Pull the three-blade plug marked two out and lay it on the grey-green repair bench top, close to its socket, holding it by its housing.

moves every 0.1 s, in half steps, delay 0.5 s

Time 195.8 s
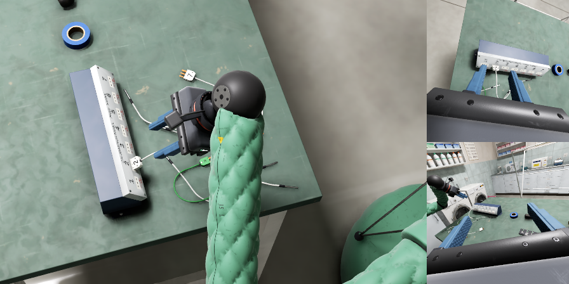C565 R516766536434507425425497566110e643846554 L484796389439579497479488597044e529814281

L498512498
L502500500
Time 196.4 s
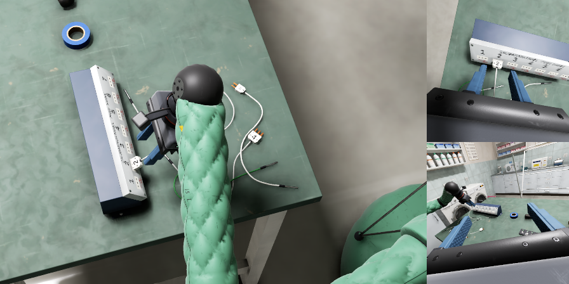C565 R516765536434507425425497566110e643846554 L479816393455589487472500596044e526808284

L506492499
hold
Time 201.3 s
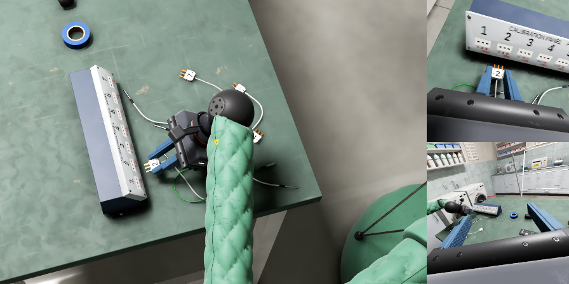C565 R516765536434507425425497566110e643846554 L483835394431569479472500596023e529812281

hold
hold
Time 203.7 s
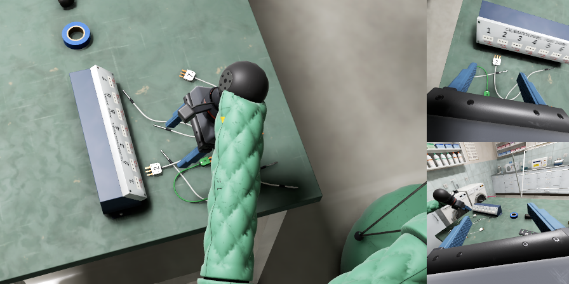C565 R516765536434507425425497566110e643845554 L494815397446583484472500596080e525805285

hold
hold
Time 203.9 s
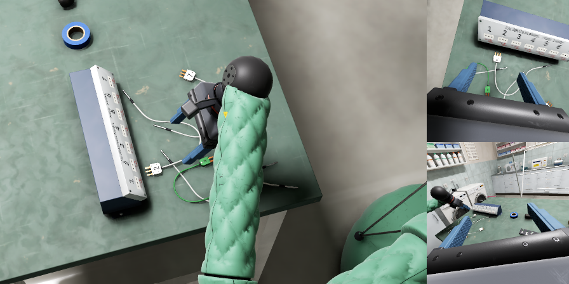C565 R516766536434507425425497566110e643846554 L496813398447584485472500596080e525803286

hold
hold
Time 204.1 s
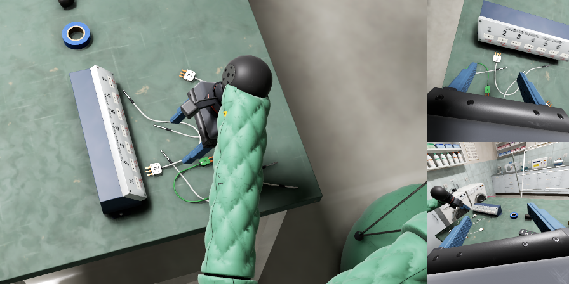C565 R516765536434507425425497566110e643846554 L496813398448584485472500596080e525802285

hold
hold
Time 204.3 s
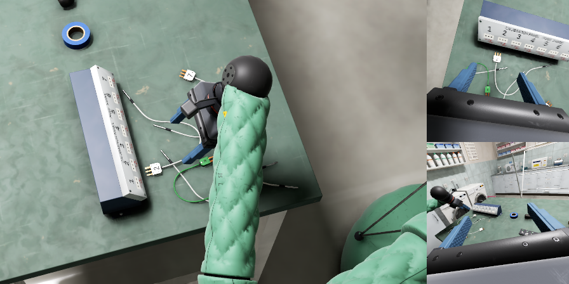C565 R516765536434507425425497566110e643846554 L496813398448584485472500596080e525802286

hold
hold
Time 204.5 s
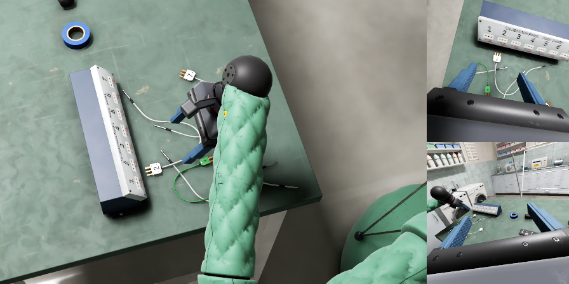C565 R516765536434507425425497566110e643846554 L496813398448584485472500596080e525802286

hold
hold
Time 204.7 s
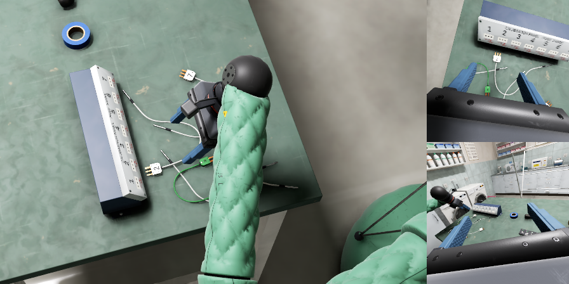C565 R516765536434507425425497566110e643846554 L496813398447584485472500596080e525802286

hold
hold
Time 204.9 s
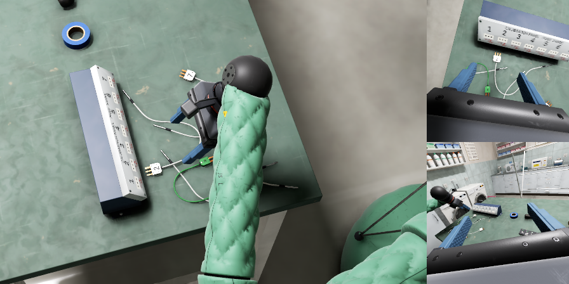C565 R516765536434507425425497566110e643846554 L496813398447584485472500596080e525802286

done
